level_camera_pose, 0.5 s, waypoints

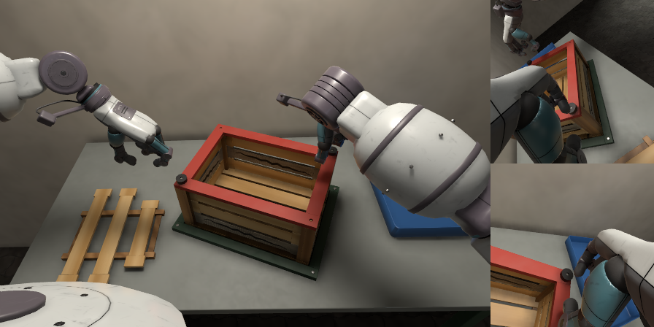R 192 533 569, -1 100 -1, 59 1 80, 25, tips 24 26 134, 25 89 135, 8 54 93. L -252 516 521, 0 100 0, -99 0 12, 25, tips 24 -26 133, 25 -89 136, 8 -54 93. Base. Camera 764, -2 71 71, 100 3 0
R548633392499600499559501580025t500500500i500500500m500500500 L437629380500600500401500512025t500500500i500500500m500500500 B500500500

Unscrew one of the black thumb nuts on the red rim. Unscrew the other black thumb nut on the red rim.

R555635401500600500566500575024t500501500m500500501 L456635380500600500426500567024i500499500m500500501
